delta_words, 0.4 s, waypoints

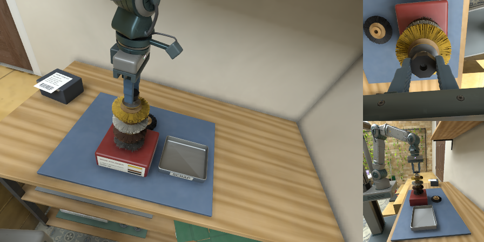R -59 313 385, 0 100 0, -15 0 -99, 34. Camera 605, 16 70 70, 98 -22 0

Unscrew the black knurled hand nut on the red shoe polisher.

R up 2 near 1 ccw 38 close 10
